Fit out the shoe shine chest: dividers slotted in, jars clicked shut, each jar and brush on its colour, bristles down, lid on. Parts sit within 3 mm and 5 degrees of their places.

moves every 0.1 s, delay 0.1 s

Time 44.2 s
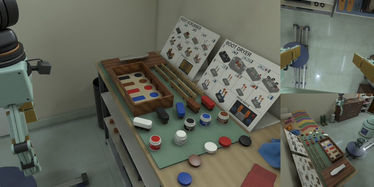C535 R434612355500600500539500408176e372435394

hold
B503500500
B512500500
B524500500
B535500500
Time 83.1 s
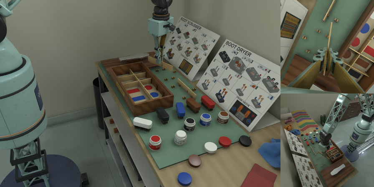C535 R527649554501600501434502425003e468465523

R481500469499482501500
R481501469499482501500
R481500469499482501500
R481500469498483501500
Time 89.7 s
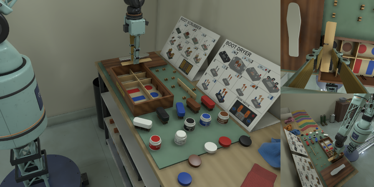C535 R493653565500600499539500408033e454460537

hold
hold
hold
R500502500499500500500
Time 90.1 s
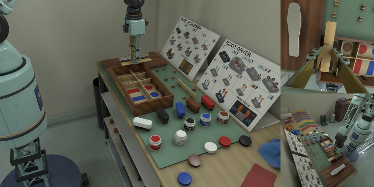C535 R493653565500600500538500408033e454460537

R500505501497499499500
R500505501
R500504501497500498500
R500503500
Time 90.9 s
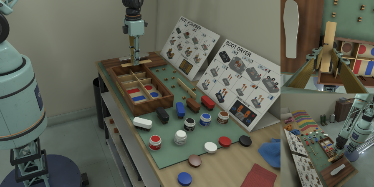C535 R493655566502600495539494408033e454463541

R500500500500500500517
hold
hold
R499500500
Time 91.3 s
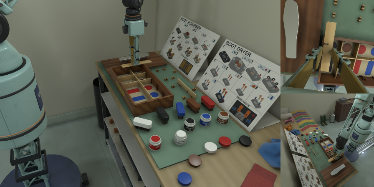C535 R493655566502600494539494408048e454463541

hold
hold
hold
R500500499503500501507
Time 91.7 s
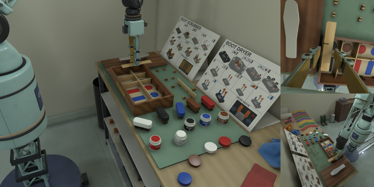C535 R493655566502600494539494408050e454463542

R501499498506500503500
R502499497509500504500
R501500498510500504500
R501500497510500504500
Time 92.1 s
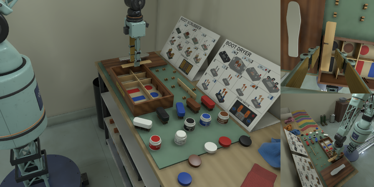C535 R493655565498600505539506408057e457462535

R502500497510500505500
R502501497511500505500
R502501498511500505500
R502500498512500505500
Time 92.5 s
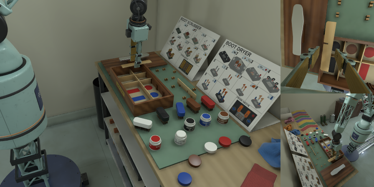C535 R494655564491598520538521410057e464463526

R502501498515500506500
R502501498517500507500
R502501499517500507500
R501502500518500508500
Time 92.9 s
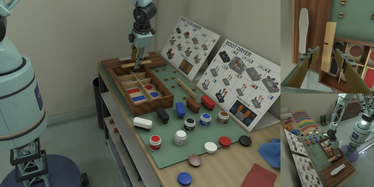C535 R495656563483590540536543417057e474468515

R501502500518501508500
R501502499518501508500
R499500501518500507500
R500500501517500506500
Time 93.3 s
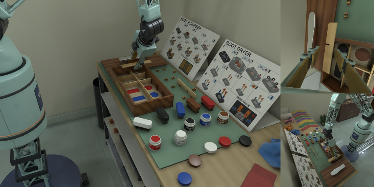C535 R495656563474575561529566431057e486479504

R500500500514500506500
R500501500510500505500
R499501500507500503500
R499500500506500502500
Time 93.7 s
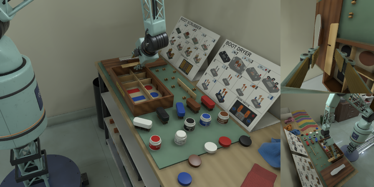C535 R495656564470564571525577441057e493488497

R499500500505500502500
R500500501504500502500
R500500501503500502500
R500500500503500501500
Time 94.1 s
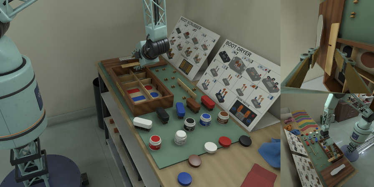C535 R495656564468558575523581446057e496492495

hold
hold
hold
R500500500500500500460
R500500500500500500460
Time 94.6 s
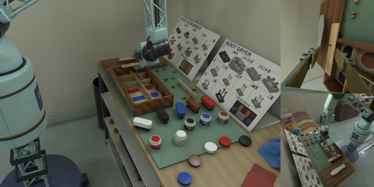C535 R495656564468557576523582447057e497493495

R500500500500500500460
R500500500500500500460
R500500500500500500468
hold
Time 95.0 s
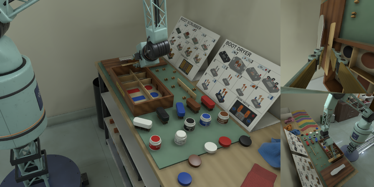C535 R495656564468557576523582448010e497493495

hold
hold
hold
hold
R500492499499500500500
